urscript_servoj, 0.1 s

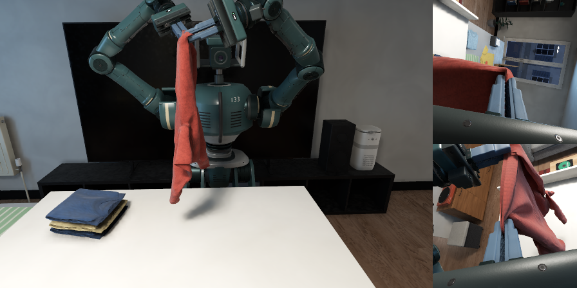R joints 152 45 -86 98 -63 80 -119, 367 -109 1408, 68 46 -58, 28 -89 -37, 3. L joints 128 15 -87 57 -38 53 -125, 528 -85 1407, 29 -89 -34, -9 -38 92, 4. Torso joints 362. Base. Camera 1195 -48 1373, -94 3 -33, 3 100 -1
servoj([2.6592, 0.7805, -1.4928, 1.7140, -1.1057, 1.3881, -2.0786]) # right
rq_move(249) # right
servoj([2.2323, 0.2575, -1.5228, 1.0005, -0.6571, 0.9314, -2.1883]) # left
rq_move(246) # left
set_torso([0.362])
set_base([0.000, 0.000, 0.0000])

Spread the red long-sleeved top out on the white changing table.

servoj([2.6655, 0.8232, -1.4935, 1.7251, -1.1035, 1.4548, -2.0946]) # right
rq_move(254) # right
servoj([2.2247, 0.2009, -1.5313, 0.9984, -0.6912, 0.8730, -2.1846]) # left
rq_move(255) # left
set_base([0.000, 0.000, -0.0001])
